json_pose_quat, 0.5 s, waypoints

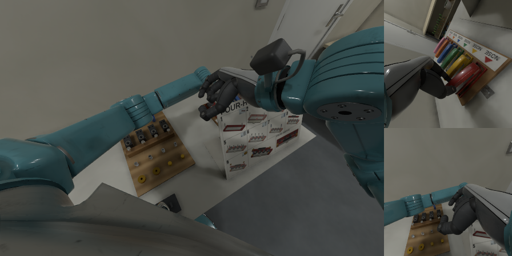R 365 81 330, -23 66 -71, 95 32 0, 19, tips 17 23 106, 17 71 108, 7 43 74. L 691 94 68, 22 25 -94, -74 67 0, 4, tips 15 -33 124, 16 -59 126, 6 -45 62. Base. Camera 153 24 534, 56 20 -80, 33 -94 0
{"right": {"position": [0.365, 0.081, 0.330], "rotation": [0.309, -0.539, -0.752, -0.220], "gripper": 0.019, "thumb": [0.017, 0.023, 0.106], "index": [0.017, 0.071, 0.108], "middle": [0.007, 0.043, 0.074]}, "left": {"position": [0.691, 0.094, 0.068], "rotation": [0.156, -0.400, 0.900, 0.072], "gripper": 0.004, "thumb": [0.015, -0.033, 0.124], "index": [0.016, -0.059, 0.126], "middle": [0.006, -0.045, 0.062]}, "base": [0.000, 0.000, 0.000]}

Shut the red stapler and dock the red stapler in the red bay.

{"right": {"thumb": [0.018, 0.023, 0.106], "index": [0.017, 0.070, 0.108]}, "left": {"position": [0.695, 0.098, 0.049], "rotation": [0.156, -0.399, 0.900, 0.071], "gripper": 0.000, "thumb": [0.018, -0.050, 0.118], "index": [0.019, -0.042, 0.118], "middle": [0.006, -0.045, 0.063]}}
